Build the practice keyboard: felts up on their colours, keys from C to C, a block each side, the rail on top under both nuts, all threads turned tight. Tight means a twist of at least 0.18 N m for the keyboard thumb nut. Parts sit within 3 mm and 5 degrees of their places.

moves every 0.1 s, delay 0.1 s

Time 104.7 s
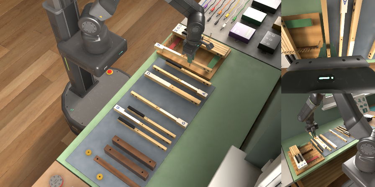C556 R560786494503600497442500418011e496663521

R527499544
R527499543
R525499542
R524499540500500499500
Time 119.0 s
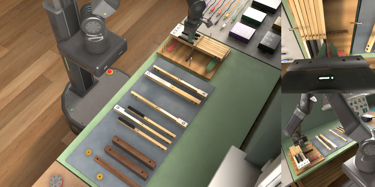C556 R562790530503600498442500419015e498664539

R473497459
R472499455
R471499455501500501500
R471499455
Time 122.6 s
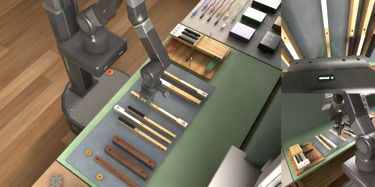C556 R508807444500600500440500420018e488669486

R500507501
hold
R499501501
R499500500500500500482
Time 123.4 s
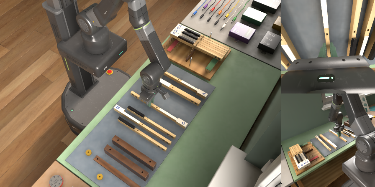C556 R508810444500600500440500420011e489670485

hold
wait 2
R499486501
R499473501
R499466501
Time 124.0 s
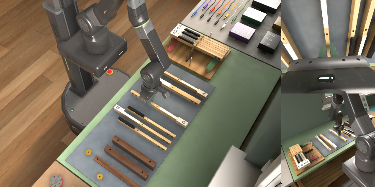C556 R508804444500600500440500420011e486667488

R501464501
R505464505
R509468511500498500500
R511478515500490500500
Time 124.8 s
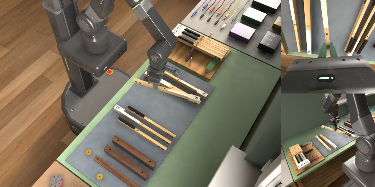C556 R518786455499600500475500403011e479658503

R521500524500468500500
R520500525500468500500
R520499525500468500500
R520499524500468500500
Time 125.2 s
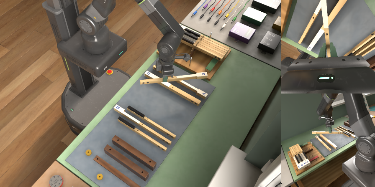C556 R528786466499600500525500403011e483658508

R521499524500468501500
R521499524500467500500
R521499524500467500500
R520499524500468500500
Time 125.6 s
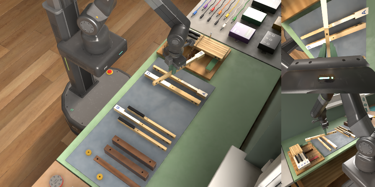C556 R536786475498600499565500424011e486659512

R520500525500468500500
R520499525499468500500
R521499524499468500500
R521499524500468499500
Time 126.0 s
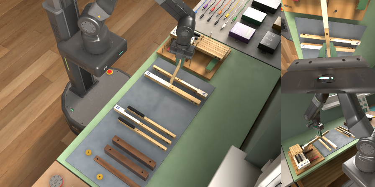C556 R547786488499600496596500471011e491660520

R520499524500468499500
R520499524500468500500
R521499524500468500500
R521499524500468499500
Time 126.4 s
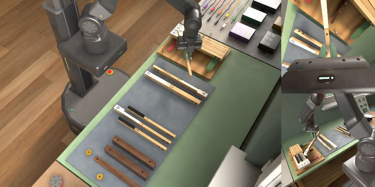C556 R557786498501600496598500521011e495662525

R520499524500468499500
R521499524500468499500
R521499524500468500500
R521499525500470500500
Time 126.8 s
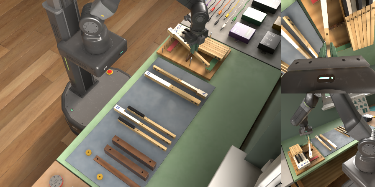C556 R567786509503600496576500565011e499664530

R521499526500475499500
R520501524500486499500
R517505521
R512510515
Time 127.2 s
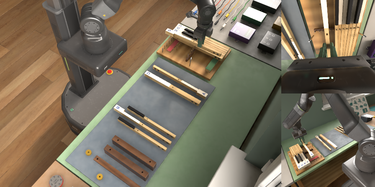C556 R576787520504600497558500582011e505668535

R507512508500500499500
R502508503
R499502501
hold
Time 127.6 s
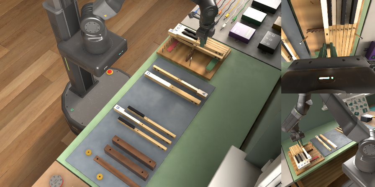C556 R578791522505600497558500582011e507670536

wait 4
R498499499
hold
hold
hold
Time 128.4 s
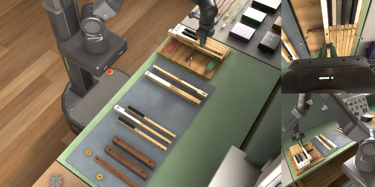C556 R578791522505600497558500582011e507670536

hold
R499500499
R499501499
R499503499
R499504500
R499503500
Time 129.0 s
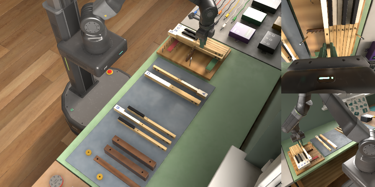C556 R578793522504600497558500582011e508671536

R499503500
R498504500
R499504500
R499504500
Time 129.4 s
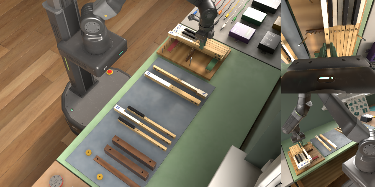C556 R578795522505600497558500582011e509672536

R499504500
R498503499
R499503499
R499504500
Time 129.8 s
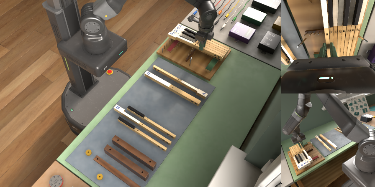C556 R578797522505600497558500581011e510673536

R499504500
R499503500
R499503500
R499504500
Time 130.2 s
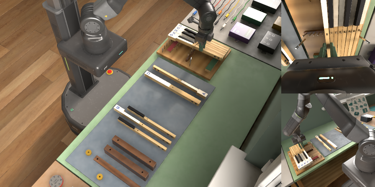C556 R578799522505600497558500582011e512674536

R499503500
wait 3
R498499499500500500510
R499499499500500500505
R499499500
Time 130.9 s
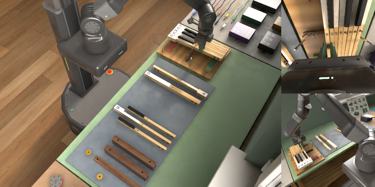C556 R578800522504600497558500582011e512675536

hold
hold
hold
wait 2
R498487499
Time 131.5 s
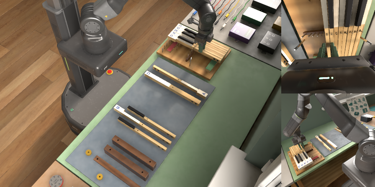C556 R578800522504600497558500582016e512675536

R497475498
R492474492500501500500
R487481485500504500500
R482490479501515500500
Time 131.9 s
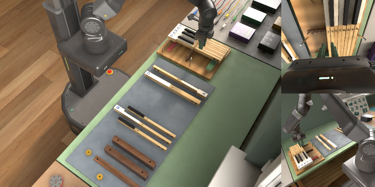C556 R576791520504600497559500581016e506669534

R478496475501526501500
R476499472500531501500
R475499471500532500500
R475499471500531500500
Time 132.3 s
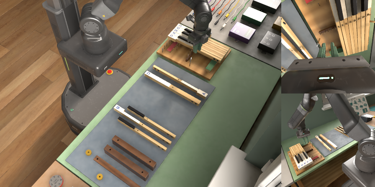C556 R566790508502600496586500551016e501665528

R474499471500531500500
R475499471500532500500
R475499471501532500500
R474500471501531501500
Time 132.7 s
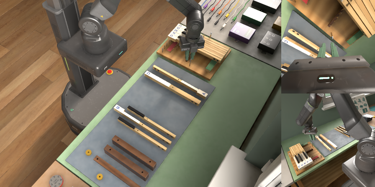C556 R555790495501600496600499505016e497663522

R474499471500531501500
R475499471500532500500
R475499471500532500500
R475500472500531500500
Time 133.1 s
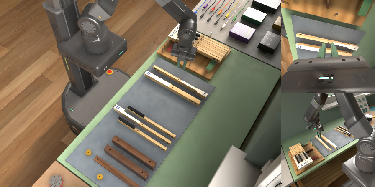C556 R544790482499600498590500457016e492661515

R475500472500531500500
R475499471500531500500
R475499471500531500500
R475499472500532500500
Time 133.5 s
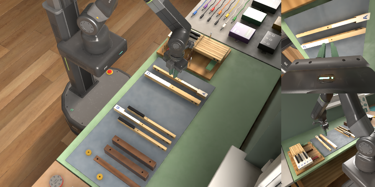C556 R533790469498600499559500419016e488661508

R476499472500532500500
R476499472500531500500
R475500472499531499500
R475500472499531499500
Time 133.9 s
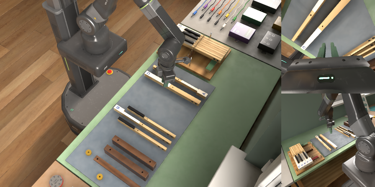C556 R523790456499600500514500401016e484660501

R476499471500531500500
R476499471500532500500
R475500472499531500500
R475499471499527500500
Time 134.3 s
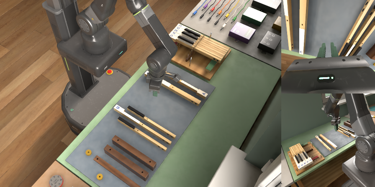C556 R512790443500600500465500406016e479661493

R475499470500522500500
R477502473500512500500
R480506478
R486512485499500500500
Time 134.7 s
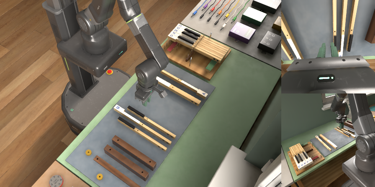C556 R502791430500600501442500419016e476663486

R491518490
R496520496
R499518500
R500510501
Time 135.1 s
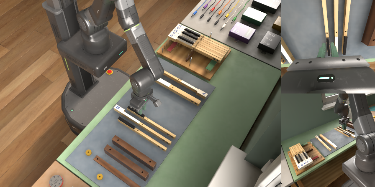C556 R498799426500600500442500419016e478668480

R499503501
hold
hold
R500499501
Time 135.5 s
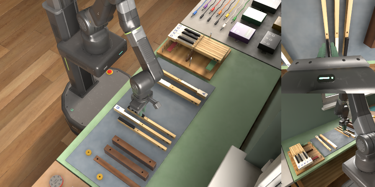C556 R498801426500600500442500419016e479668479

hold
R501499502
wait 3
R500504501
R500509501
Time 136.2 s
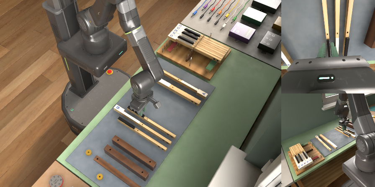C556 R499801427500600500442500419016e479668479

R500510501
R499508501
R499508502
R500508501
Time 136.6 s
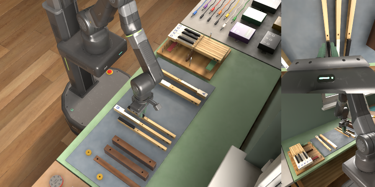C556 R499805427500600500442500419016e481671477

R500504501
hold
hold
R500499501500500500483
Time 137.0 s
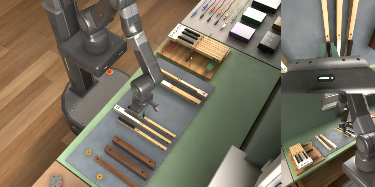C556 R499807427500600500442500419016e481671476

hold
hold
hold
hold
hold
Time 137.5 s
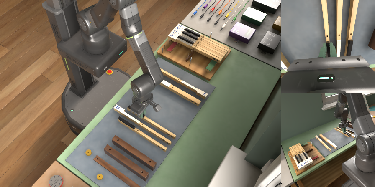C556 R499807427500600500442500419010e482672476

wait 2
R499487500
R499474500
R500467501
R501465502
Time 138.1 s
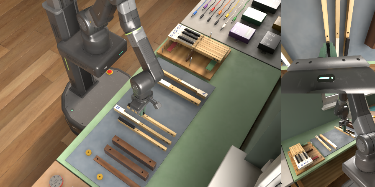C556 R499798427500600500442500419010e478667481

R503464506
R506467511
R513476522
R519486533
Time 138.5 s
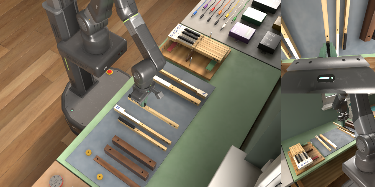C556 R502784432500600500442500419010e473660491

R523494540
R525498543500500499500
R526499544
R526499545500500499500
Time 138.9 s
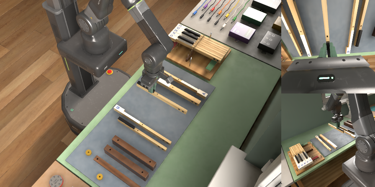C556 R513783450500600499442499419010e476657502

R527500545
R527499544
R526499544500500499500
R526499544
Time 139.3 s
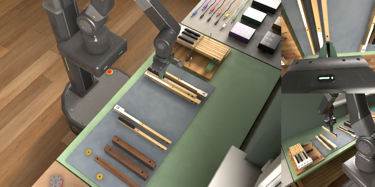C556 R525783470500600499442499419010e479655512

R526499544500499498500
R526500544
R527500544500500499500
R527499544
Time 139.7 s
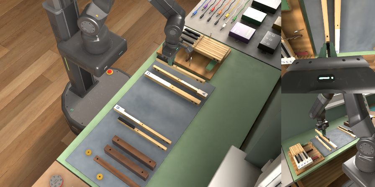C556 R537783490501600498442499419010e482655521

R527499544
R526499544500500499500
R526500544
R526499543
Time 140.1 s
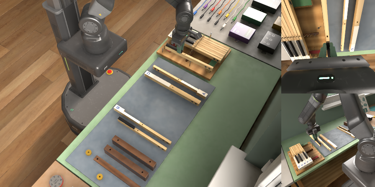C556 R549783510502600497442499419010e487657530

R525500541
R523500537
R517504529
R512509521
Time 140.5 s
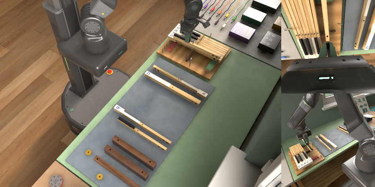C556 R559784526502600498442499419010e493660537

R507513513
R503515506500500499500
R501509502
R500502500
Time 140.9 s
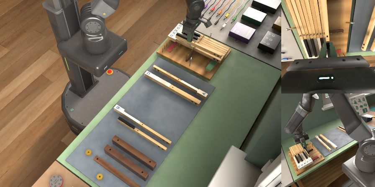C556 R562790530502600498442499419010e497663539

hold
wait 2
R498499499
R497499498
hold
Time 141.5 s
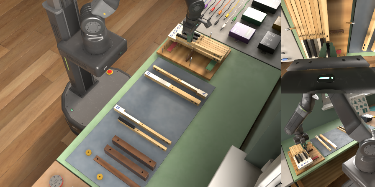C556 R561790530502600498442500419010e497663539

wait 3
R499500500500500499500
R500502500
R499504500
R499504500
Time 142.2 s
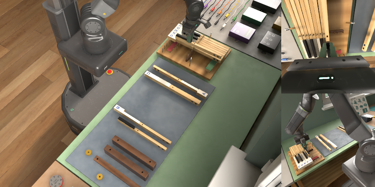C556 R561790530503600498442500419010e498663539

R499504499
R499504499
R499504500
R499504500
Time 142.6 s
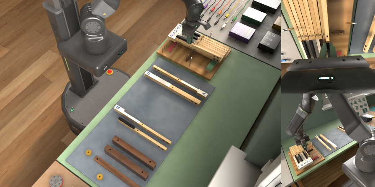C556 R561793530503600498442500418010e499665540

R499504500
R499504499
R499505499
R499505500
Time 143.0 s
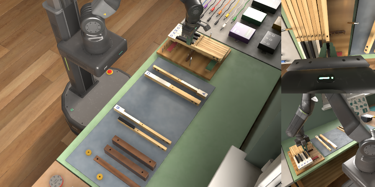C556 R562795530503600498442500419010e501666540

R499504500
R499504499
R499504499
R499504500
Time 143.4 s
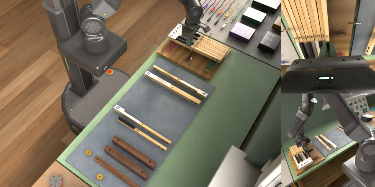C556 R562798529503600498442500418010e503667540

R498504500
R498503500
hold
hold
